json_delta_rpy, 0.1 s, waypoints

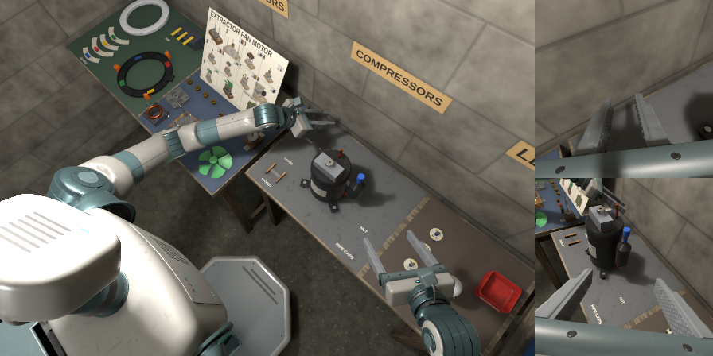R 507 -265 286, 47 64 -61, 80 -59 0, 96. L 758 130 140, 75 -35 -56, -42 -91 0, 34. Base. Camera 236 -220 1068, 22 34 -91, 70 -70 -10

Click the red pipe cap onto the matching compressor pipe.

{"right": {"position": {"x": 0.4, "y": 0.1, "z": -0.4}, "rotation": {"roll": -0.3, "pitch": 0.3, "yaw": -0.7}}, "left": {"position": {"x": 22.7, "y": 36.2, "z": -43.9}, "rotation": {"roll": 0.1, "pitch": 0.0, "yaw": -0.9}}, "base": {"forward": 0.1, "left": 0.0, "turn_left": 0.0}}
